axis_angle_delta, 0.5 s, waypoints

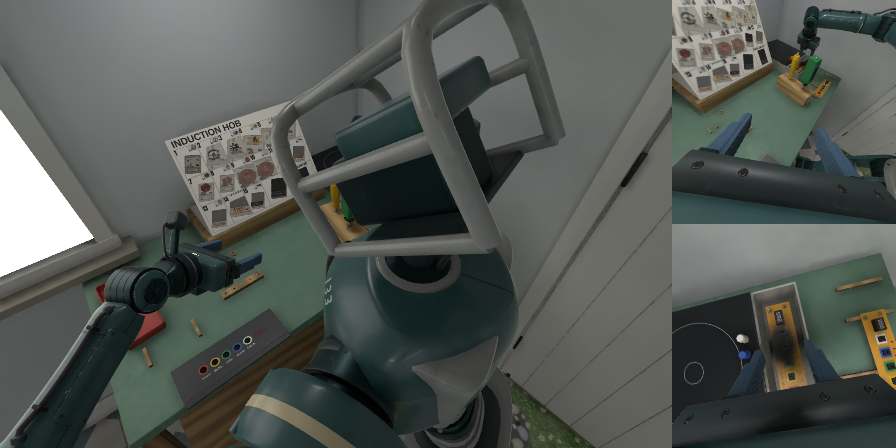R 334 -658 860, -19 -46 -87, -92 38 0, 55. L 376 -7 1025, 8 -86 -50, -100 -9 0, 86. Base. Camera -21 281 1488, 37 -65 -67, -88 -48 -3

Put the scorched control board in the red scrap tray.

right position: 0.2 0.0 -6.4; rotation: 0.36 -0.36 0.86 0.1
left position: 0.0 0.0 0.0
base: 0.0 0.0 0.0
